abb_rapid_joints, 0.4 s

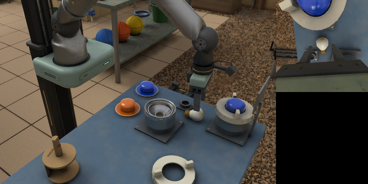R joints 1 43 3 84 -2 50 -6, 649 13 76, 5 1 -100, 15 -99 0, 56. Torso joints 532. Camera 893 -687 606, -48 67 -56, 82 58 -1
MoveAbsJ [1.2,43.1,3.4,83.8,-2.2,50.3,-6.1], vmax, fine, tool0;
g_MoveTo 55.5;
Set_torso [532.2];

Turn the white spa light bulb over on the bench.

MoveAbsJ [1.1,46.0,3.2,84.5,-2.3,46.7,-6.0], vmax, fine, tool0;
